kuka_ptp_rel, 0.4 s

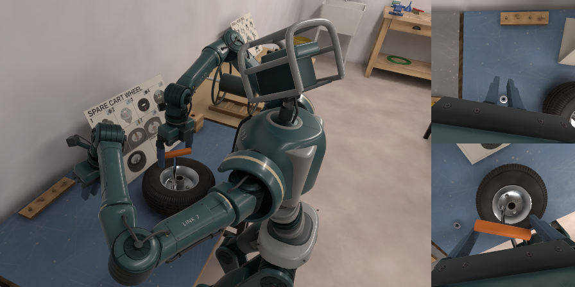R joints 130 -1 -104 97 -51 74 102, 322 86 209, 0 0 -100, -26 -97 0, 110. L joints 93 71 -75 117 -98 96 34, 445 335 192, 32 9 -94, -16 -98 -14, 17. Torso joints 380. Base. Camera -83 836 844, 29 -78 -56, -91 -40 10

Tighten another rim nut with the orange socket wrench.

R: PTP_REL {A1 -7.74, A2 1.60, A3 7.24, A4 0.16, A5 -7.80, A6 6.39, A7 -47.16}
L: PTP_REL {A1 0.06, A2 -0.01, A3 0.04, A4 -0.03, A5 0.06, A6 0.07, A7 -0.03}
